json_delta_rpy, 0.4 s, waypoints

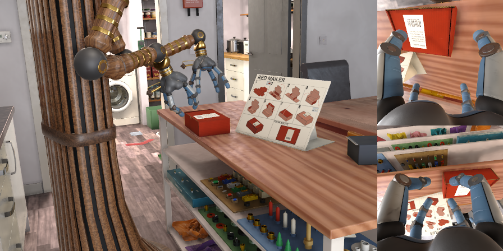R 345 -123 155, 44 -8 -89, 84 38 38, 70, tips 0 -45 179, 45 0 179, 0 45 179, -45 0 179. L 626 44 180, -3 -28 -96, -40 88 -25, 195, tips 0 110 179, 110 0 179, 0 -110 179, -110 0 179. Base. Camera -727 -1536 512, 59 77 -24, 79 -62 -5

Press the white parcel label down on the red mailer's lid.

{"done": true}
